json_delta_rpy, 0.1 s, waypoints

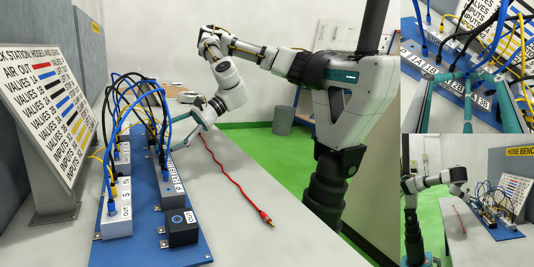R 609 -78 70, 80 9 -59, 11 -99 0, 8, tips 0 -17 198, 6 5 198, -4 5 197. Base. Camera 682 523 354, -29 -89 -35, -96 29 6

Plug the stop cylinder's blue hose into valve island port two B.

{"arm": {"position": {"x": -1.1, "y": -0.6, "z": 2.0}, "rotation": {"roll": -0.8, "pitch": 2.7, "yaw": 0.0}, "thumb": {"thumb_x": 0.0, "thumb_y": -0.2, "thumb_z": -0.1}, "index": {"index_x": 0.4, "index_y": -0.7, "index_z": -0.4}, "middle": {"middle_x": -1.0, "middle_y": 0.4, "middle_z": -0.3}}}
